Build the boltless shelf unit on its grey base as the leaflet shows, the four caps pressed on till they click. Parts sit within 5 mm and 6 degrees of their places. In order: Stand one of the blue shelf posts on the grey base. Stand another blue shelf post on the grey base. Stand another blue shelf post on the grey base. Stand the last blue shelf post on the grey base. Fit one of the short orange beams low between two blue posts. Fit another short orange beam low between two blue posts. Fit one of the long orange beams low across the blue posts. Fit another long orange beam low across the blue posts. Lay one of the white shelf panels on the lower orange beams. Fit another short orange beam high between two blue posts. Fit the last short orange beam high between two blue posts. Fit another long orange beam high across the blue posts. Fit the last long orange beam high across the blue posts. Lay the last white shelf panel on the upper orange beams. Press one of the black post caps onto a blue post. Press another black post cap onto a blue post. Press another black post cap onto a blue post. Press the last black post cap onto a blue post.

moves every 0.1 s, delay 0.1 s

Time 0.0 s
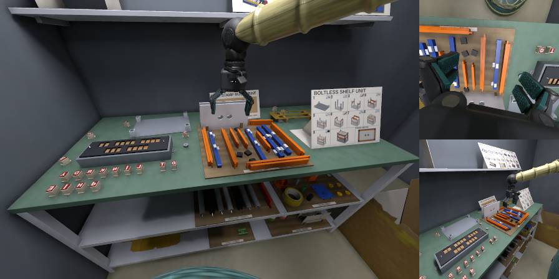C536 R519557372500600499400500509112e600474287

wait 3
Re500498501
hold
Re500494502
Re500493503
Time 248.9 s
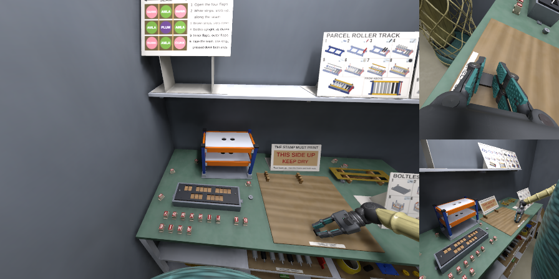C536 R635692324423564496495500600026e685584229

R500489500
R499476502
R495466509500503499500
R489463519499507497500
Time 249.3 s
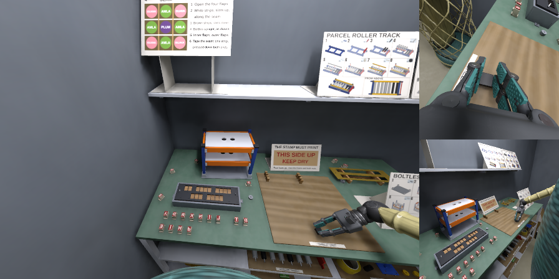C536 R635688325423564497495500600026e685585226

R481465537498512495500
R474469552497517493500
R471471559497519492500
R470470558498520493500
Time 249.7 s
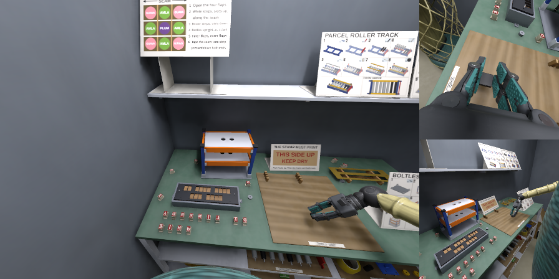C536 R627673340428569507512503599026e683583228

R470469557499521493500
R471468557499521494500e497486533
R471468557500521494500
R472469557500521495500
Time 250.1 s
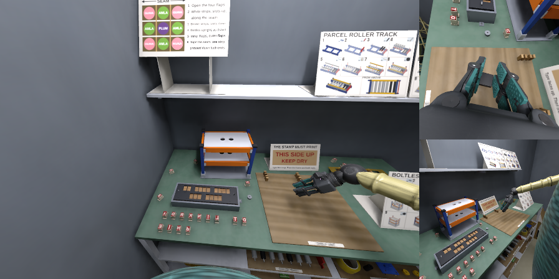C536 R615660364440576523540504591026e681576243

R472468557501521496500
R473468556501520497500
R474469555502520498500
R475470557503521499500
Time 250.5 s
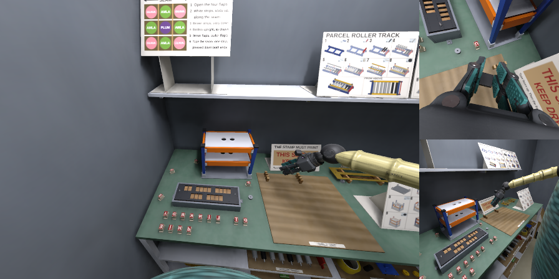C536 R605647388454580539566501575026e680564262

R476472557504522500500
R473471558505522500500
R471472556506521500500
R468473556507521501500
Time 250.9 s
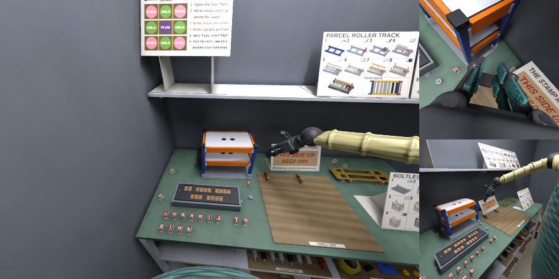C536 R594634412469578554586498552026e667547283

R469475557507521502500e461480548
R470477558507521502500e460491549
R471480560508521503500
R470483558509521503500
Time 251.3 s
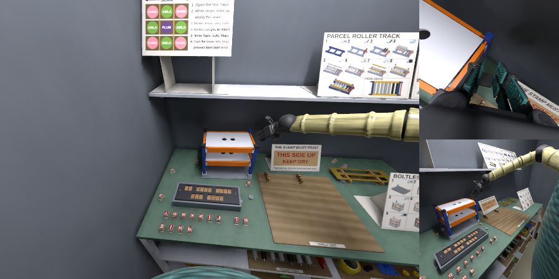C536 R582623436485572567597498524026e651537304

R475491549508516502500
R483501538506511501500
R493506522504506501500
R500506509
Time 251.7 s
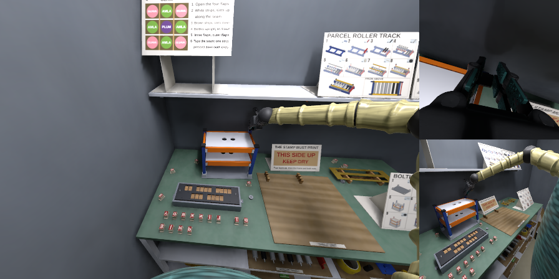C536 R571620458500565576600500499026e635541322

R502503502
hold
hold
hold
